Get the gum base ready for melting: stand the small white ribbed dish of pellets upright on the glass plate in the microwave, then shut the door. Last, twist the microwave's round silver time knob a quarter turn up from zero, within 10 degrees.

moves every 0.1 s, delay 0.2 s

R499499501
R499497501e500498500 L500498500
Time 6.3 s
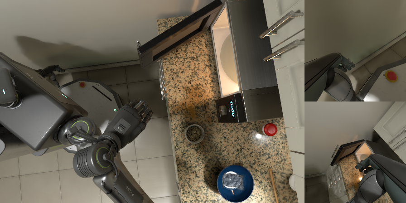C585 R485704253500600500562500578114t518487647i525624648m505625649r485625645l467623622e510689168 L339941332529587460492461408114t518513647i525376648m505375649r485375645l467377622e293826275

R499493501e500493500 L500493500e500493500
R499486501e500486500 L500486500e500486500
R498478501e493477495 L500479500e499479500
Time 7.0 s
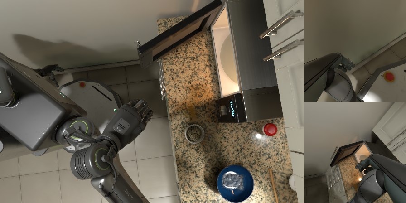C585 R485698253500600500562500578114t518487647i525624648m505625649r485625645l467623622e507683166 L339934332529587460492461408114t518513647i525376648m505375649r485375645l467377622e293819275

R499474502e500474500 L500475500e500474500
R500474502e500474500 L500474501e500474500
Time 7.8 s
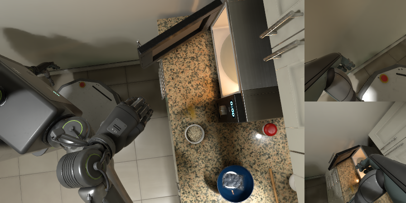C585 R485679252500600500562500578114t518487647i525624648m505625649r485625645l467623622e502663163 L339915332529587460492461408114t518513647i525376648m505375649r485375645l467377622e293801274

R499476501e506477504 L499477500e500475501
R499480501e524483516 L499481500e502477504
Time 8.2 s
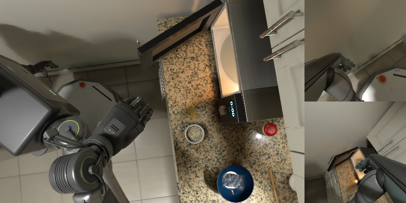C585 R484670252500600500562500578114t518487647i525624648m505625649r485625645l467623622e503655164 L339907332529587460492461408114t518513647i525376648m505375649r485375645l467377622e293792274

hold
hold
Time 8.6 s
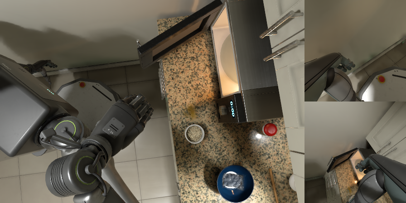C585 R485667253500600500562500578114t518487647i525624648m505625649r485625645l467623622e510652168 L339904332529587460492461408114t518513647i525376648m505375649r485375645l467377622e294788275

hold
R504502506499501501500
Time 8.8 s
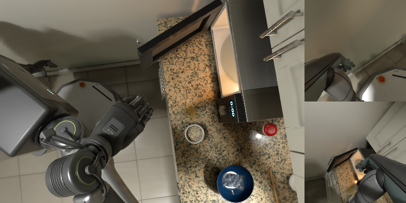C585 R485667252500600500562500578114t518487647i525624648m505625649r485625645l467623622e510652168 L339904332529587460492461408114t518513647i525376648m505375649r485375645l467377622e294788275

R510505512499502502500e508500508
R518510519499504502500e520504519
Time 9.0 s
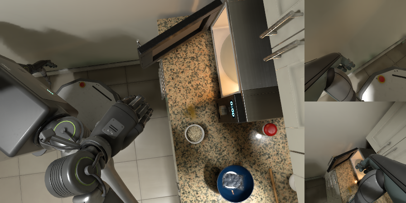C585 R484667252500600500562500578114t518487647i525624648m505625649r485625645l467623622e510652168 L339904332529587460492461408114t518513647i525376648m505375649r485375645l467377622e293788275

R524515525499505503500e522505520
R529520529498505504500e522507521
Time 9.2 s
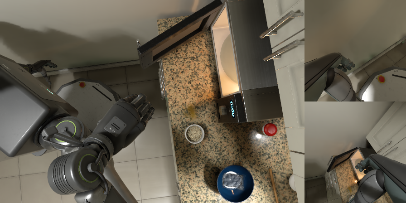C585 R486668254499600499563501578114t518487647i525624648m505625649r485625645l467623622e510652169 L339904332529587460492461408114t518513647i525376648m505375649r485375645l467377622e293788275

R530524530498506504500e531516530
R531527532499506504500e541526540
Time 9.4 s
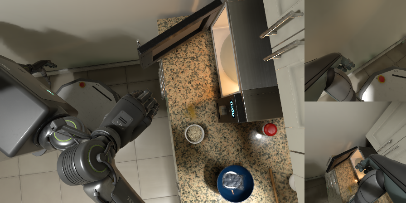C585 R490670257497600499565503576114t518487647i525624648m505625649r485625645l467623622e515653173 L339904332529587460492461408114t518513647i525376648m505375649r485375645l467377622e293788275

R534532535500507504500
R537536537500508504500
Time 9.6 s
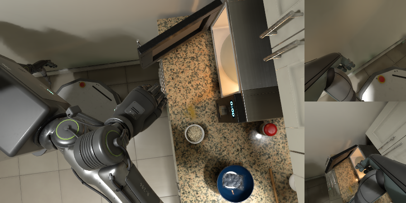C585 R495674262494600497567506574114t518487647i525624648m505625649r485625645l467623622e519655177 L339903332529587460492461408114t518513647i525376648m505375649r485375645l467377622e293788275

R538540537501509503500
R537542536501509503500
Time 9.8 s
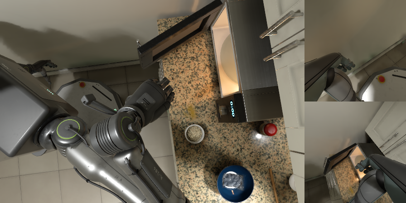C585 R501679268491600497570508571114t518487647i525624648m505625649r485625645l467623622e527660184 L339904332529587460492461408114t518513647i525376648m505375649r485375645l467377622e293788275

R536545534502509502500
R534546533503509502500
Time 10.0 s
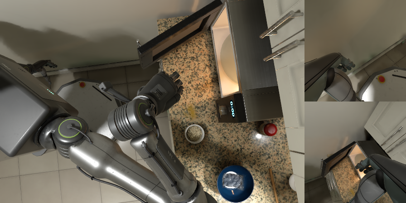C585 R508686274488599498573511567114t518487647i525624648m505625649r485625645l467623622e534668191 L339904332529587460492461408114t518513647i525376648m505375649r485375645l467377622e293788275

R533548531503510501500
R532549529504510501500
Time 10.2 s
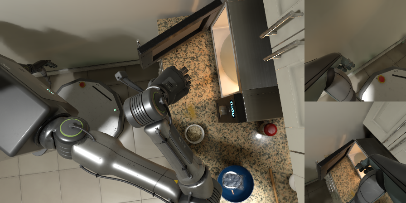C585 R515694280485599499576512563114t518487647i525624648m505625649r485625645l467623622e539677198 L339904332529587460492461408114t518513647i525376648m505375649r485375645l467377622e293788275

R531550527505510500500
R530552525506510500500
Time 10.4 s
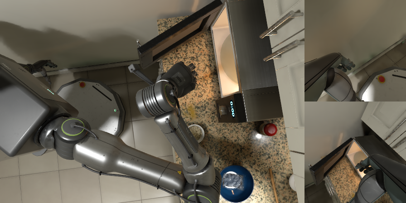C585 R521702286484599502579512559114t518487647i525624648m505625649r485625645l467623622e542688203 L339903332529587460492461408114t518513647i525376648m505375649r485375645l467377622e293788275

R529554522507511499500
R528556518508512499500
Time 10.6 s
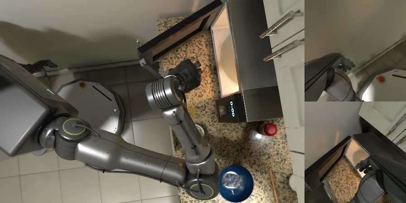C585 R527711291483598505583512555114t518487647i525624648m505625649r485625645l467623622e544698206 L339904333529587460492461408114t518513647i525376648m505375649r485375645l467377622e293788275

R526558514509512498500
R524559508511512497500
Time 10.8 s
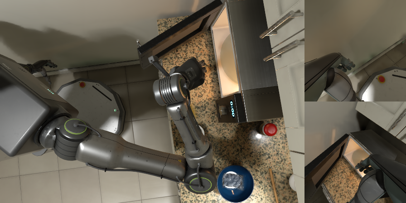C585 R532720295483598510586510550114t518487647i525624648m505625649r485625645l467623622e543709207 L339904332529587460492461408114t518513647i525376648m505375649r485375645l467377622e293788275

R521560502512513496500
R519559495514513495500
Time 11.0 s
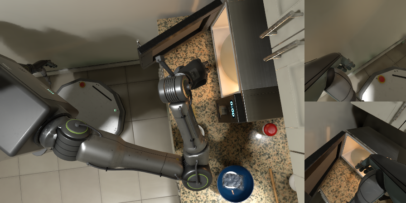C585 R537730298484597516589508544114t518487647i525624648m505625649r485625645l467623622e541719206 L339904333529587460492461408114t518513647i525376648m505375649r485375645l467377622e293788275

R515556489515513494500
R512553484516512493500
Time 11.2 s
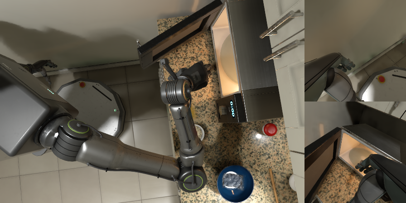C585 R542741299487596523592504538114t518487647i525624648m505625649r485625645l467623622e537728202 L339903333529587460492461408114t518513647i525376648m505375649r485375645l467377622e293788275

R508548479516512493500
R506544475516512493500
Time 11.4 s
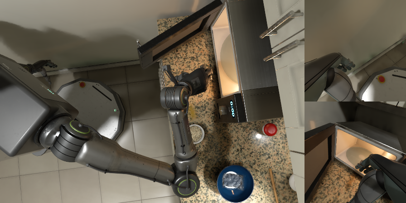C585 R545751298492594532595498531114t518487647i525624648m505625649r485625645l467623622e532735194 L339903332529587460492461408114t518513647i525376648m505375649r485375645l467377622e293788275

R504539470516512493500
R501535465517512492500
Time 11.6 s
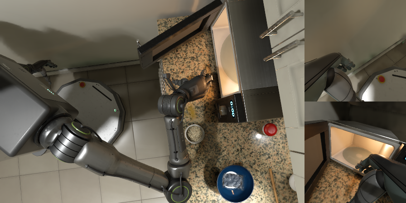C585 R547760296498591541597491524114t518487647i525624648m505625649r485625645l467623622e524741185 L339903332529587460492461408114t518513647i525376648m505375649r485375645l467377622e293788275

R499530460517513492500
R498523454517514491500
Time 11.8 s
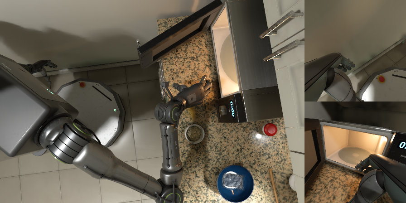C585 R549767291505587549598486516114t518487647i525624648m505625649r485625645l467623622e516745177 L339903332529587460492461408114t518513647i525376648m505375649r485375645l467377622e293788275

R498514451516515490500
R499505448516516490500
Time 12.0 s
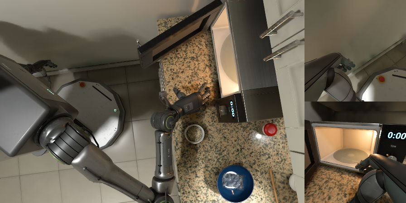C585 R549772285513581557598480507114t518487647i525624648m505625649r485625645l467623622e507748168 L339903332529587460492461408114t518513647i525376648m505375649r485375645l467377622e293788275

R499498447515517490500
R499493445515518490500
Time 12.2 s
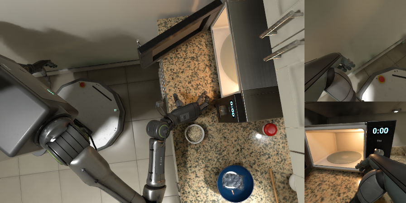C585 R549775277523574563596474496114t518487647i525624648m505625649r485625645l467623622e497748159 L339903332529587460492461408114t518513647i525376648m505375649r485375645l467377622e293788275

R498491445514518491500
R496490444514519493500
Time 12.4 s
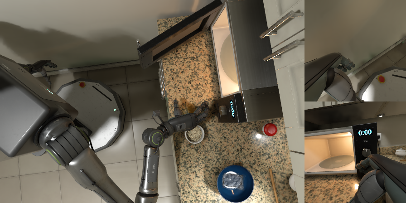C585 R549775268533566567594469484114t518487647i525624648m505625649r485625645l467623622e489746152 L339903332529587460492461408114t518513647i525376648m505375649r485375645l467377622e293788275

R493492445514520495500
R489496446514521496500
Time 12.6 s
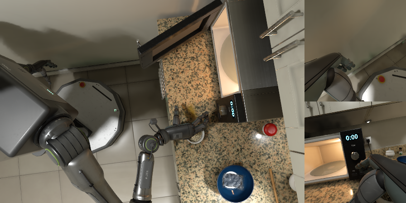C585 R549773258544559568590466472114t518487647i525624648m505625649r485625645l467623622e482744147 L339903332529587460492461408114t518513647i525376648m505375649r485375645l467377622e293788275

R486501448514521498500
R484506450514521500500
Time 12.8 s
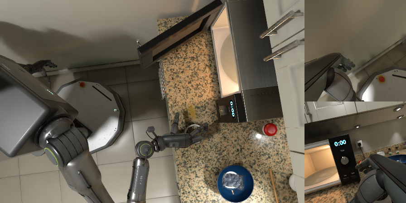C585 R549772248553551567585466459114t518487647i525624648m505625649r485625645l467623622e476741143 L339903332529587460492461408114t518513647i525376648m505375649r485375645l467377622e293788275

R484508455513519501500
R486508465511516502500
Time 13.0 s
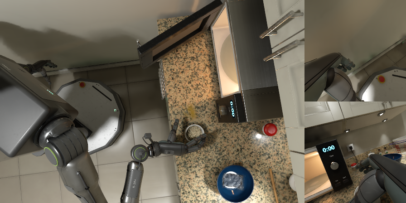C585 R546771239562545564578468447114t518487647i525624648m505625649r485625645l467623622e468742140 L339903332529587460492461408114t518513647i525376648m505375649r485375645l467377622e293788275

R490506477508511501500
R494503488
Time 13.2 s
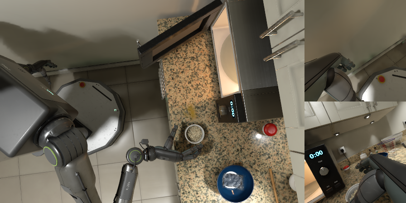C585 R544772230569540560572474435114t518487647i525624648m505625649r485625645l467623622e460743138 L339903332529587460492461408114t518513647i525376648m505375649r485375645l467377622e293788275

R498501496501503500500
hold
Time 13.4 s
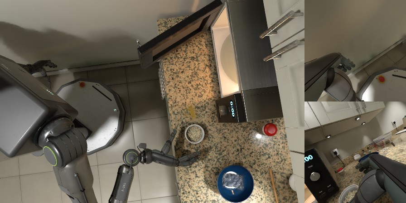C585 R542773225573537557567478429114t518487647i525624648m505625649r485625645l467623622e455745138 L339903332529587460492461408114t518513647i525376648m505375649r485375645l467377622e293788275

hold
hold
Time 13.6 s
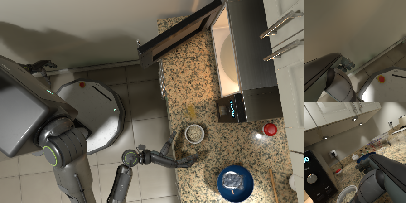C585 R541774223574536556565479427114t518487647i525624648m505625649r485625645l467623622e453745138 L339903332529587460492461408114t518513647i525376648m505375649r485375645l467377622e293788275

hold
hold
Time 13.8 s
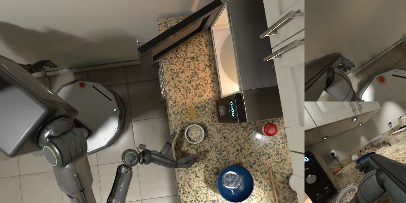C585 R541774223575537555565479427114t518487647i525624648m505625649r485625645l467623622e453745138 L339903332529587460492461408114t518513647i525376648m505375649r485375645l467377622e293788275

R499498502
R499498503
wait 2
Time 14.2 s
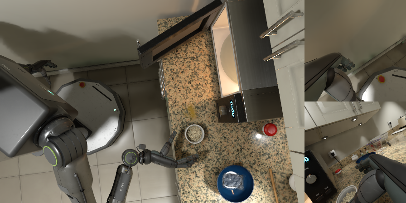C585 R541774224575537555565479427114t518487647i525624648m505625649r485625645l467623622e453745138 L339903332529587460492461408114t518513647i525376648m505375649r485375645l467377622e293788275

hold
R504509506t500501500i500499500m500499500r500499500l500499500
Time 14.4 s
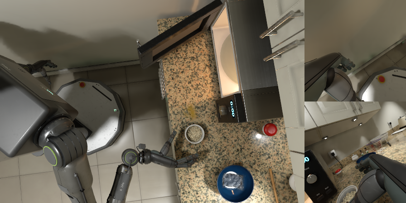C585 R541774224575537555565479427114t518487647i525624648m505625649r485625645l467623622e453746138 L339903332529587460492461408114t518513647i525376648m505375649r485375645l467377622e293788275

R509518510501500500500t500504501i500496501m500495500r500496500l500497502
R515526515t500505501i500495501r500495500
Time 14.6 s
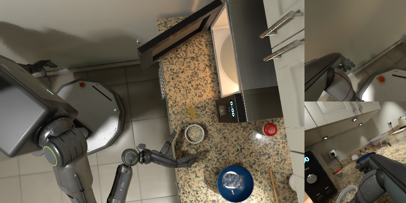C585 R541774224575537555565479427114t518487647i525624648m505625649r485625645l467623622e453746138 L339903332529587460492461408114t518513647i525376648m505375649r485375645l467377622e293788275

R518527518i500497501m501500500r500496500
R520524520t500507501i500497500m500501500l500498501
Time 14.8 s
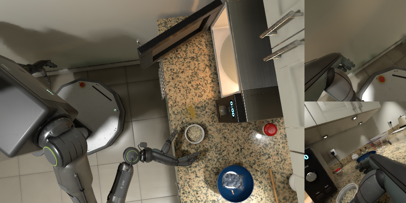C585 R543777226575536556565479427114t518490648i525621649m505622649r485623645l467621623e452750140 L339903332529587460492461408114t518513647i525376648m505375649r485375645l467377622e293788275

R520519520t500501500i500499500m500498500r500499500l500501500
R519513519t500502501m500498500l500499500
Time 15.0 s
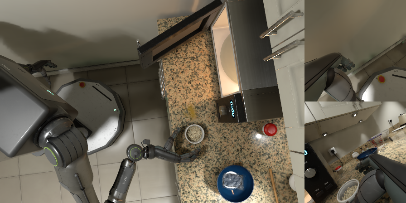C585 R547782229575536556565480426110t518492648i525619650m505622649r485620645l467620624e452756144 L339903332529587460492461408114t518513647i525376648m505375649r485375645l467377622e293788275

R517508517t500497500m500497500
R511504511
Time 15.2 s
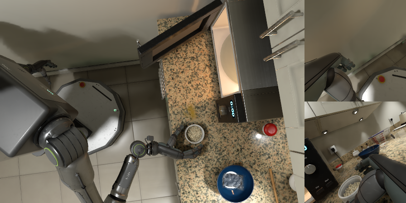C585 R550786232575536556565480426107t518495648i525618650m505620649r485620645l466620624e453762148 L339903332529587460492461408114t518513647i525376648m505375649r485375645l467377622e293788275

R505501506t500499499
hold
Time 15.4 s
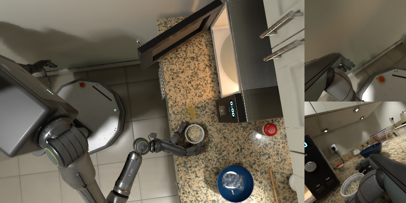C585 R553787235575536556565480427108t518493649i525619649m505619649r485620645l467615626e455766152 L339903332529587460492461408114t518513647i525376648m505375649r485375645l467377622e293788275

hold
hold
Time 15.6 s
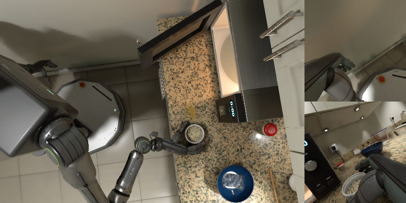C585 R554787235575536556565480427108t518493648i525618649m505619649r485620645l468615626e456767153 L339903332529587460492461408114t518513647i525376648m505375649r485375645l467377622e293788275

Rt500502500i500499500m500498500r500498500l500497501
Rt500506500i500496500m500495500r500495500l500494503
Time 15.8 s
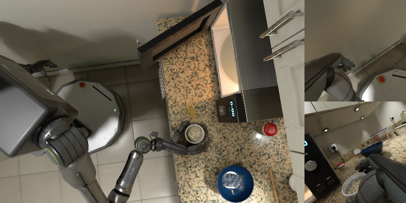C585 R554787235575536556565480427108t518493648i525619649m505619649r485620645l468615626e456767153 L339903332529587460492461408114t518513647i525376648m505375649r485375645l467377622e293788275

Rt500509500i500492500m500492500r500492500l500494503
Rt500510500i500490500m500490500r500490500l499495501
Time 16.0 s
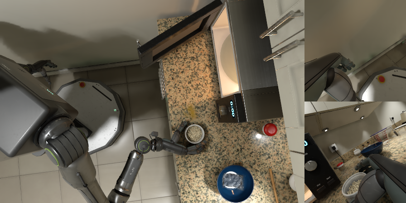C585 R554787235575536556565480427106t518494648i525618650m505618649r485619645l468611628e456767153 L339903332529587460492461408114t518513647i525376648m505375649r485375645l467377622e293788275

Rt500510500i500490500m500489500r500489500
Rt500505500i500490500m499500500r500490500l499498500
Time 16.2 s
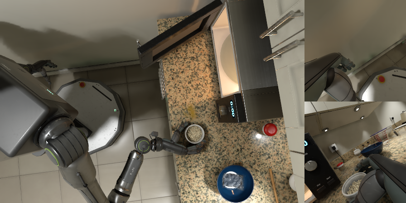C585 R554787235575536556565480427094t518500648i525612650m505612649r485613645l468608629e456767153 L339903332529587460492461408114t518513647i525376648m505375649r485375645l467377622e293788275

Rt500505500i500497500m500502500r500495500
Rt499500500i500497500r500497500
